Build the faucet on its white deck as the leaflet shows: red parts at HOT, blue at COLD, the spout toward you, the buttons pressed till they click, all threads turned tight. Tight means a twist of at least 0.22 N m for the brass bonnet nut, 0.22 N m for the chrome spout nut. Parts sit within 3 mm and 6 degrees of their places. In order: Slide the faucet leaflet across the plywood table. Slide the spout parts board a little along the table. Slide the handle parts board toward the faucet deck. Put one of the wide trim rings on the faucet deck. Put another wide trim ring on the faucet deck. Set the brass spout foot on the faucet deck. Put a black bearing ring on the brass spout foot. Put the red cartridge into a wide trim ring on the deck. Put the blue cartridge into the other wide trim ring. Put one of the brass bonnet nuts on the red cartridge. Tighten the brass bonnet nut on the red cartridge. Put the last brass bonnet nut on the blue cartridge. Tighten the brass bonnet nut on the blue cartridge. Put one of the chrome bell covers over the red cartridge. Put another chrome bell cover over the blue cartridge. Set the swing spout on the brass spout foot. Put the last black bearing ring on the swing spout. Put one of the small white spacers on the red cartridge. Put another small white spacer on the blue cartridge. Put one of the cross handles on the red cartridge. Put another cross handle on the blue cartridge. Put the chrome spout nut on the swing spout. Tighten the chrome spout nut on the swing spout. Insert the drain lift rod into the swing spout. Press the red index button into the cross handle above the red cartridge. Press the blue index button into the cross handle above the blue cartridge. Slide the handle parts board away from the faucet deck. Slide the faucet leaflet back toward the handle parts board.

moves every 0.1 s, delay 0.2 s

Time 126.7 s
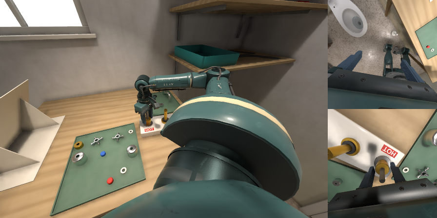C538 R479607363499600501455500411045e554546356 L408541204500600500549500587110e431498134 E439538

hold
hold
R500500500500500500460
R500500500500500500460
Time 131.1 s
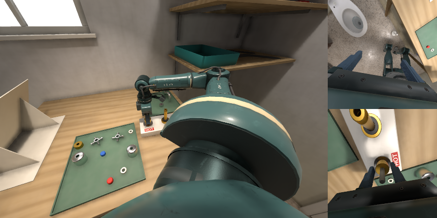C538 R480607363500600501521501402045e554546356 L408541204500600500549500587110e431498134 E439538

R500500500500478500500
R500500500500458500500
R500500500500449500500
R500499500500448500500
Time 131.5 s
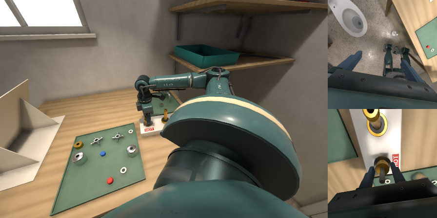C538 R480607363500600501543501410045e554547356 L408541204500600500549500587110e431498134 E439538

R500500500500447500500
R500500500500447500500
R500500501500447500500
R500500500500447500500
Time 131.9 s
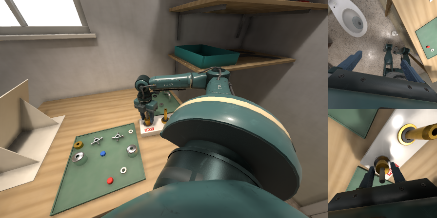C538 R480607363499600500594501467045e554547356 L408541204500600500549500587110e431498134 E439538

R500500500500448500500
R500500500500448500500
R500500500500447500500
R500500500500447500500
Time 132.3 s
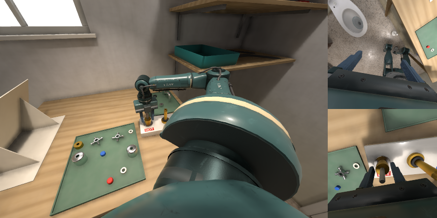C538 R480607364499600500590500544045e554547356 L408541204500600500549500587110e431498134 E439538

R500500500500447500500
R500500500500447500500
R500500500500447500500
R500500500500447500500
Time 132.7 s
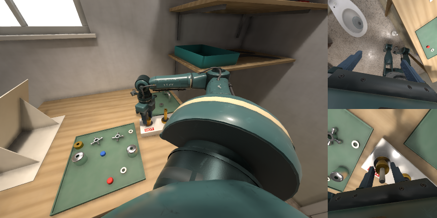C538 R480607364499600500531500595045e554547356 L408541204500600500549500587110e431498134 E439538

R500500500500447500500
R500500500500447500500
R500500500500447500500
R500500500500448500500
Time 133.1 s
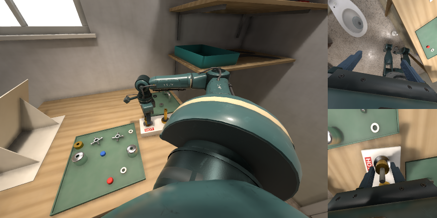C538 R480607364499600500454499589045e554547356 L408541204500600500549500587110e431498134 E439538

R500500500500448500500
R500500500500447500500
R500500500500447500500
R500500500500447500500e500497501
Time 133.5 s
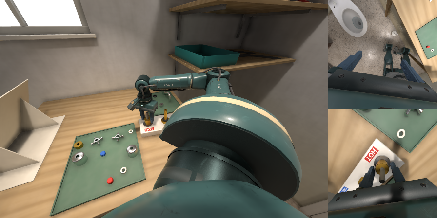C538 R479607364499600501405499530045e555547356 L408541204500600500549500587110e431498134 E439538

R500500500500447500500
R500500500500447500500
R500501500500448499500
R500500500501451499500
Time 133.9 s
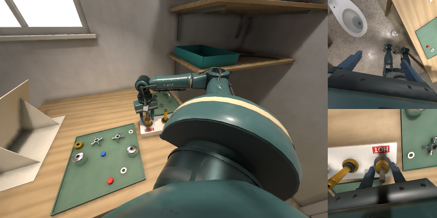C538 R479608364499600500412499453045e555547356 L408542204500600500549500587110e431498134 E439538

R500500500500469500500
R500500500500489500500
hold
hold
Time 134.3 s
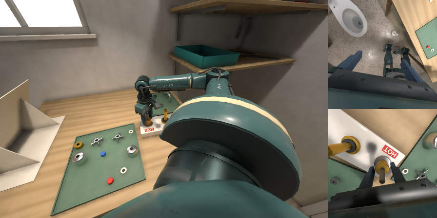C538 R480608364500600501451500413045e554547356 L408542204500600500549500587110e431498134 E439538

R500500500500500500460
R500499500500500500460
R500500500500500500460
R500500500500500500490
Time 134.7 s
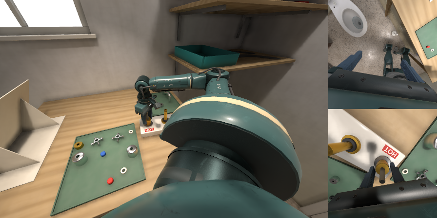C538 R479608364500600501452501412038e554547356 L408542204500600500549500587110e431498134 E439538

R500500500500504500490
R500500500500522500490
R500500500500542500500
R500500500500551501500
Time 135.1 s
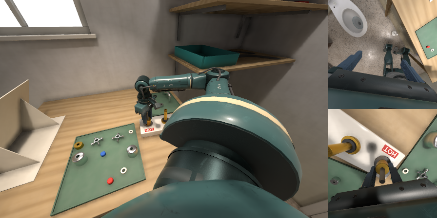C538 R479608364500600501446501416035e554547356 L408542204500600500549500587110e431498134 E439538

R500500500500553501500
R500500500500553501500
R500500500500553501500
R499500500500553501500
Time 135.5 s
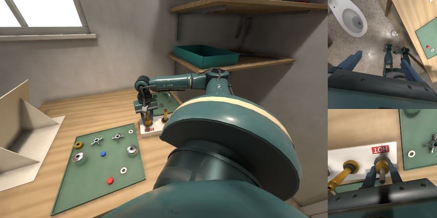C538 R480608364500600501403500476035e554547356 L408542204500600500549500587110e431498134 E439538

R499500500500553501500
R499500500501553501500
R499500500501553501500
R499500500501552501500
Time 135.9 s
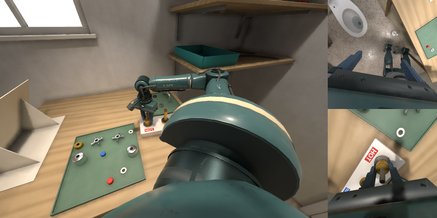C538 R480608364500600500415500552035e554548356 L408542204500600500549500587110e431498134 E439538

R499500500501552501500
R499500500501553501500
R499500500501553501500
R499500500501553500500e500496500 Le500501500
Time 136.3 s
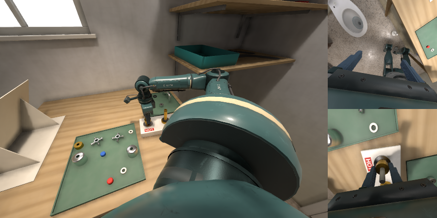C538 R480608363500600500477500597035e554548356 L408542204500600500549500587110e431498134 E439538

R499500501501553500500
R499500501501553500500
R499500501501553500500
R499500501501553500500
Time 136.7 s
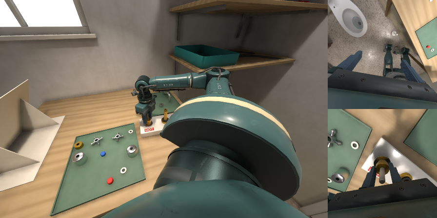C538 R480608363499600500553501585035e554547356 L408541204500600500549500587110e431498134 E439538

R499500501501553500500
R500500501501553500500
R500500501501553499500
R500500501501553499500
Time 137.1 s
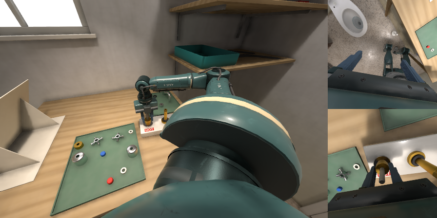C538 R480608363499600500598501521035e555547356 L408541204500600500549500587110e431498134 E439538

R500500501501553499500
R500500501500553499500
R500500501500553500500
R500500500500554500500
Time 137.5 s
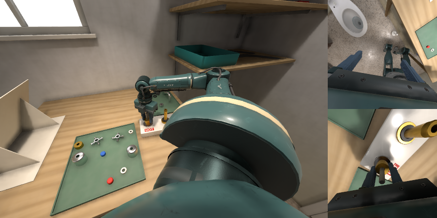C538 R480608363499600501584501446035e555547356 L408541204500600500549500587110e431498134 E439538

R500500500500551500490
R500500500500533500490
R500500500500514500490
hold
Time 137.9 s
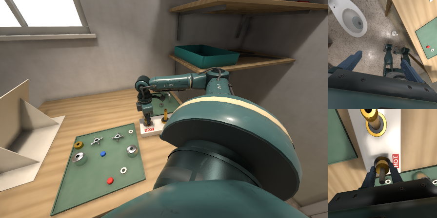C538 R480608363500600500527501404037e554547356 L408541204500600500549500587110e431498134 E439538

hold
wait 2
R500500500500500500510
R500500500500500500509
hold
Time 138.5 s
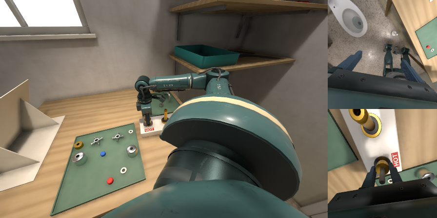C538 R480608363500600501522501402036e554547356 L408541204500600500549500587110e431498134 E439538

hold
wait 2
R500500500500482500500
R500499500500463500500
R500499500500456500500
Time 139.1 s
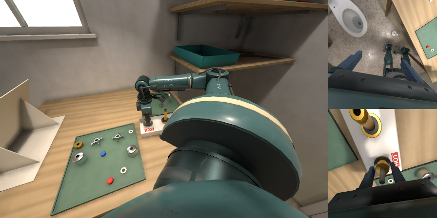C538 R480608363500600501522501402045e554547356 L408541204500600500549500587110e431498134 E439538

R500500500500455500500
R500501500500455500500
R500500500500455500500
R500500500500455500500
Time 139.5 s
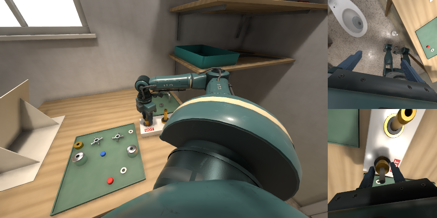C538 R480608363499600500574501432045e554547356 L408541204500600500549500587110e431498134 E439538

R500500500500459500500
R500500501500474500500
hold
R500500500
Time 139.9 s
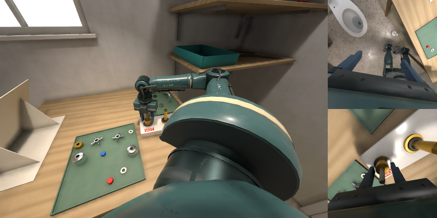C538 R480608363499600500600501491045e554547356 L408541204500600500549500587110e431498134 E439538

hold
R500500500500500500460
R500500500500500500460
R500500500500500500461
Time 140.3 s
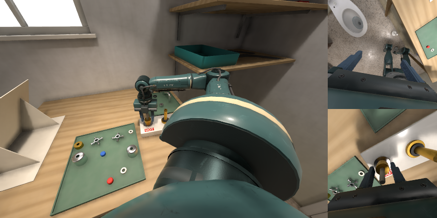C538 R480608364499600500600501499045e554547356 L408541204500600500549500587110e431498134 E439538

hold
R500500500500510500500
R500500500500528500500
R500500500500541500500
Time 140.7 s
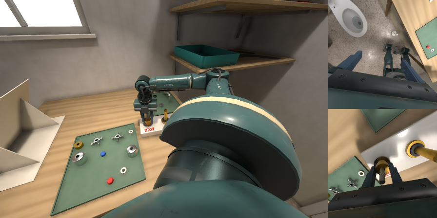C538 R480608364499600500600501500036e554547356 L408541204500600500549500587110e431498134 E439538

R500500500500546500500
R500500500500547500500
R500500500500547500500
R500500500500546500500
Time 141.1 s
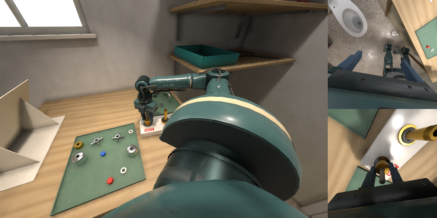C538 R480608364499600500587501451037e554548356 L408541204500600500549500587110e431498134 E439538

R500500500500547500500e500496500 Le500501500
R500500500500537500500
R500500500500519500500
hold
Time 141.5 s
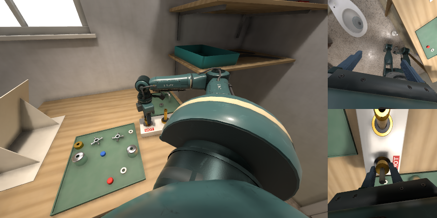C538 R480608363499600500537501407037e554547356 L408541204500600500549500587110e431498134 E439538

hold
R500500500500501500510
R500500500500501500509
hold
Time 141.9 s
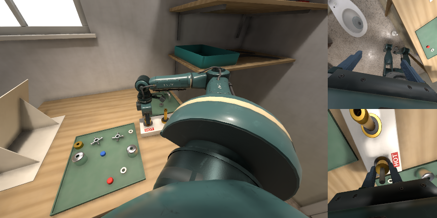C538 R480608363499600500522501402036e554546356 L408541204500600500549500587110e431498134 E439538

hold
hold
hold
R497487501
R491475501500499500504
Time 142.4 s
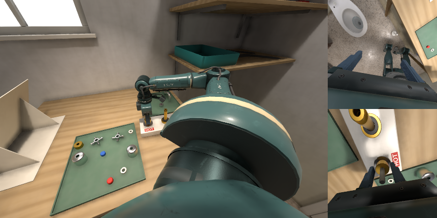C538 R480608363499600500521501402045e554546356 L408541204500600500549500587110e431498134 E439538

R475479502
R459490504500498500500
R451499503500498500500
R450504500500498500500
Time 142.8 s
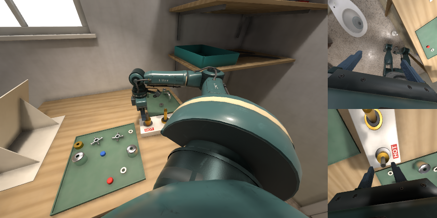C538 R472600364499600500522500403049e550547357 L408541204500600500549500587110e431498134 E439538

R451506497501498500500
R451507494501498500500
R452507491500498501500
R453507488500498501500
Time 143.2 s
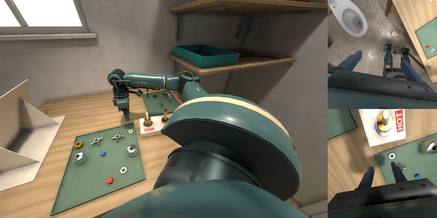C538 R450601364500600500526500403049e528553360 L408541204500600500549500587110e431498134 E439538

R453506485501497500500
R454506482501497500500
R456507478500498501500e458501486
R458507476500498501500e460499484
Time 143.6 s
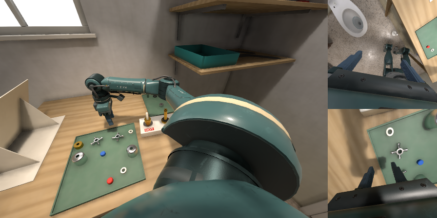C538 R430604358500600501529501404049e507557358 L408541204500600500549500587110e431498134 E439538

R459506473500498501500
R461507471500498500500
R463508469500498500500
R465509468501498501500
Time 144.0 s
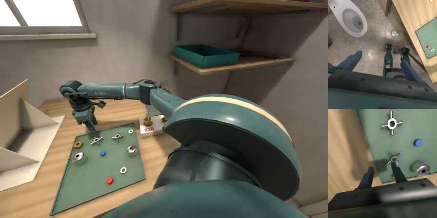C538 R411607347500600500532500405049e489557350 L408541204500600500549500587110e431498134 E439538

R472512472501498501500
R480513479
R490510489
hold
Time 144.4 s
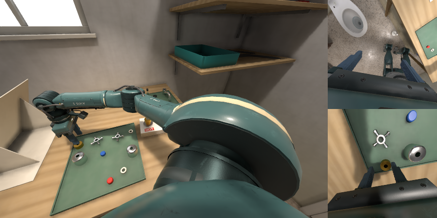C538 R398611334500600501535501406049e474558339 L408541204500600500549500587110e431498134 E439538

R500500500
hold
hold
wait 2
R500510500
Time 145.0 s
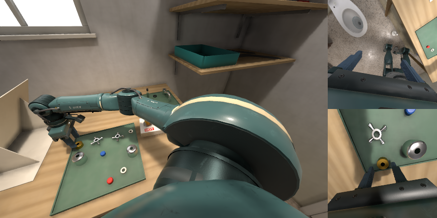C538 R396613333499600501535501406049e472559337 L408541204500600500549500587110e431498134 E439538

R500519499
R501519499
R501514500
R500508500
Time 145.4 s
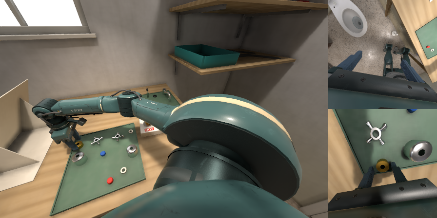C538 R396618332499600501535501406049e472561336 L408541204500600500549500587110e431498134 E439538

hold
hold
hold
R500500501500499500460
R500500501500499500460
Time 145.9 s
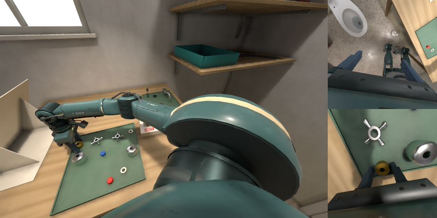C538 R396621332499600501535501406049e472563335 L408541204500600500549500587110e431498134 E439538

R500499500500500500460
R500499500500500500464
hold
R500500500
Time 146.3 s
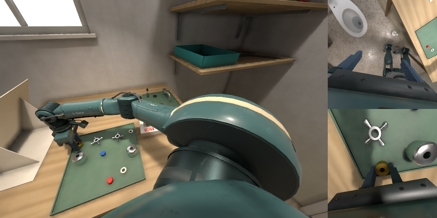C538 R396621332499600501535501406035e472562335 L408541204500600500549500587110e431498134 E439538

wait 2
R503488501500499500500
R508477502500497500500
R522473506500491500500
R535477509499485499500
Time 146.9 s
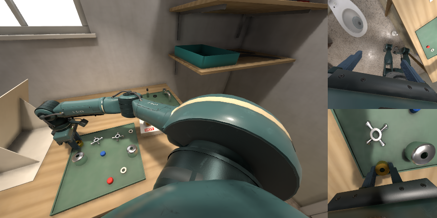C538 R397618333499600501537501407035e472562336 L408541204500600500549500587110e432498134 E439538

R542482511499482499500
R543486511500482500500
R543488511500482500500
R543489512500481499500
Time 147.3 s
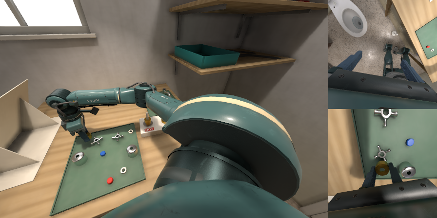C538 R412608337499600501556501417035e484559347 L408541204500600500549500587110e431498134 E439538

R543489512499481499500
R544489511499482499500
R543489511500482499500
R542488511500482499500
